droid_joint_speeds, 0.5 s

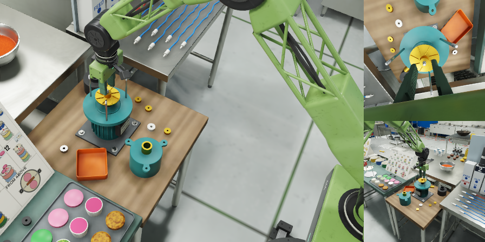R joints 0 45 94 0 41 0, 920 2 217, 0 0 -100, 0 100 0, 33. Torso joints 681. Base. Camera 417 723 1190, 19 -59 -78, -88 -45 12

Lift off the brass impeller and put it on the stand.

[0.00, 0.04, 0.02, 0.00, -0.07, 0.00, 0.68, 0.000, 0.000, 0.000, 0.000]
